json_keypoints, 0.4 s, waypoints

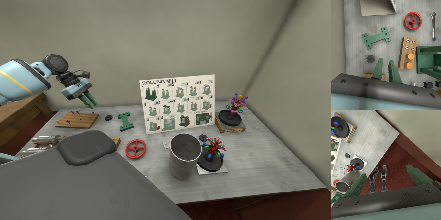R 535 -257 384, 0 0 -100, 0 -100 0, 110. L 311 609 174, 17 -33 -93, -89 -46 0, 17. Base. Head 36 41. Camera 171 50 523, 61 44 -66, 59 -81 0
{"right": {"points": [534.6, -257.2, 504.5, 534.8, -192.1, 384.5, 535.1, -322.1, 384.4]}, "left": {"points": [291.4, 648.3, 285.5, 295.2, 600.5, 174.0, 327.7, 617.3, 174.0]}, "base": [0.0, 0.0, 0.000], "head": [0.630, 0.717]}

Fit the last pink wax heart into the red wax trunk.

{"right": {"points": [535.4, -257.3, 504.1, 535.6, -192.2, 384.1, 535.5, -322.2, 384.1]}, "left": {"points": [260.0, 751.8, 226.2, 272.5, 696.2, 119.0, 303.6, 715.5, 118.9]}, "base": [-0.1, 0.0, 0.000]}
